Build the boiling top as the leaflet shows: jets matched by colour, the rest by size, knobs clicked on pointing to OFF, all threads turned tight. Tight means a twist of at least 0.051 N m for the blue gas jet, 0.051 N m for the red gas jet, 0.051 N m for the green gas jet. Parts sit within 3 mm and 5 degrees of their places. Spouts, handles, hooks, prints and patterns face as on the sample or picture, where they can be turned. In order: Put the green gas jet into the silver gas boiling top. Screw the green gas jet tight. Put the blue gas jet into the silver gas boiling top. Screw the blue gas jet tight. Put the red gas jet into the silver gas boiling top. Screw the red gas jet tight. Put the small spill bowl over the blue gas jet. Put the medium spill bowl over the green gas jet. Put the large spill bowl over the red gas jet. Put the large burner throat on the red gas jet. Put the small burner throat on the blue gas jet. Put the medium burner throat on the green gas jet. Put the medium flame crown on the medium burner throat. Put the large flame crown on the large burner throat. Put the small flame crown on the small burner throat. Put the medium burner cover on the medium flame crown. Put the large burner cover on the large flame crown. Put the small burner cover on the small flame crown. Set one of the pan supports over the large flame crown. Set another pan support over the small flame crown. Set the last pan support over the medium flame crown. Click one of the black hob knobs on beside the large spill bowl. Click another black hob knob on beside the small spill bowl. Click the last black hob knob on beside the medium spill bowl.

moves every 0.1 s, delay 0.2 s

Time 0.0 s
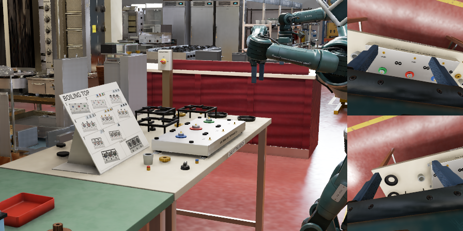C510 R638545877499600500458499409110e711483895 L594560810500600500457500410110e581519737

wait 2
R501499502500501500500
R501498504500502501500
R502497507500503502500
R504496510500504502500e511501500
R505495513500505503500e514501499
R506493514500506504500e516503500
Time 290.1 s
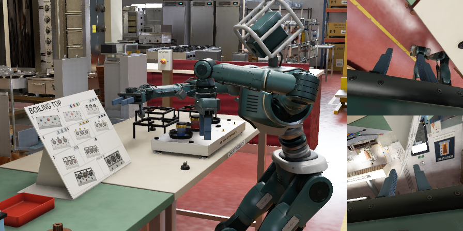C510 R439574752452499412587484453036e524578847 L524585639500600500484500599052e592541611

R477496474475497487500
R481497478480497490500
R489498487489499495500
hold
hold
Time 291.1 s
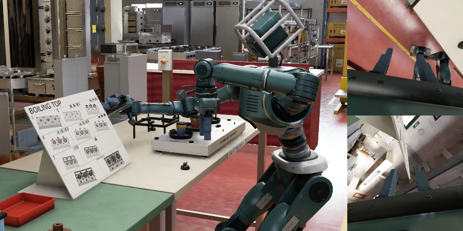C510 R428570740452474416581451469036e516592826 L524584640500600500484500599052e592541611

R498502498501500500500 B500500500
R499501498500500500500
hold
hold
hold
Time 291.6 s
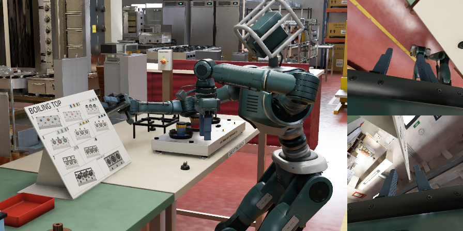C510 R426569739452474416582452468036e516591825 L524585639500600500484500599052e592541611

R499501499500500500500
hold
R500501499e499495503
Re498492504
hold
hold
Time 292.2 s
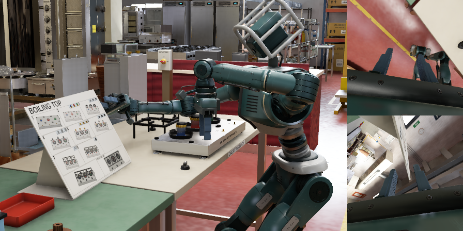C510 R426570739452474416582451468036e515590826 L523585639500600500484500599052e592541611

hold
hold
R500500500
Re498494502
Re497488504
Re497485505
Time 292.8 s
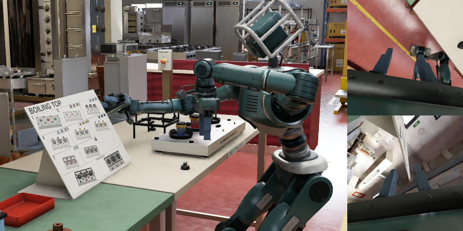C510 R426570739452474416582452468036e515588827 L523585639500600500484500599052e592541611

Re497484505
R500500500e497482505
Re496482503
Re497484502
Re496481501
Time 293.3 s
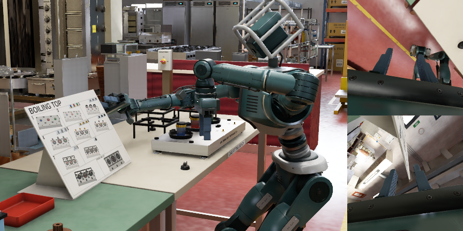C510 R426569739452474416582452468036e513580829 L523585639500600500484500599052e592541611

Re497480501
Re496480499
Re498479499
R500500500e497477497
Re496477495
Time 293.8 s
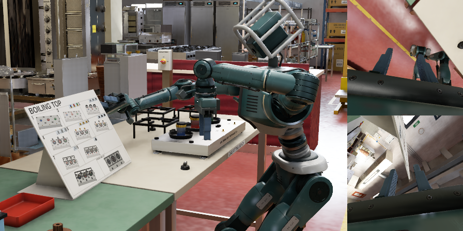C510 R426570739452474416581451468036e512570829 L523585639500600500484500599052e592541611

R500500500e497478494 Le501502500
Re497479493 Le500501500
hold
R500500500
hold
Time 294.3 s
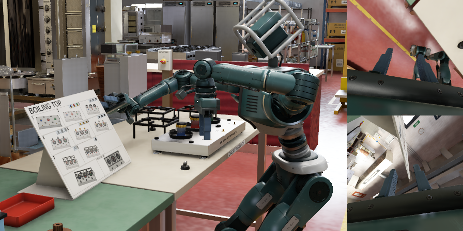C510 R426569739452474416582452468036e510559826 L523585639500600500484500599052e592541611

hold
hold
R497499492
R494498485
R493497480500499499500
R493497481
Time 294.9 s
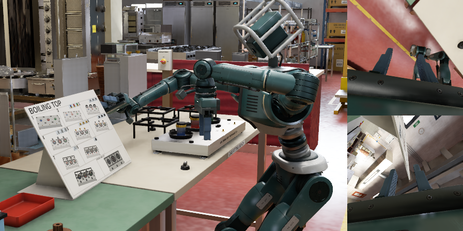C510 R425569736452474416582451468036e509560824 L523585640500600500484500599052e592541611

R494497481
R494497482499499500500
R496498488
hold
hold
